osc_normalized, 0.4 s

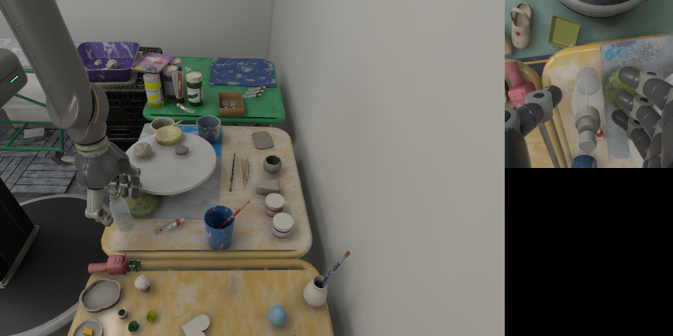R 404 -104 666, 1 0 -100, 17 98 0, 66, tips 0 -45 176, 30 43 178, 0 44 178, -30 43 178. Camera 685 -603 1254, 7 73 -68, 100 -4 6

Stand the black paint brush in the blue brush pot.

[-0.003, 0.002, 0.308, 0.000, 0.000, 0.000, 0.13, 0.000, 0.000, 0.000, 0.000, 0.000, 0.000, 0.000, 0.000, 0.000, 0.000, 0.000, 0.000]
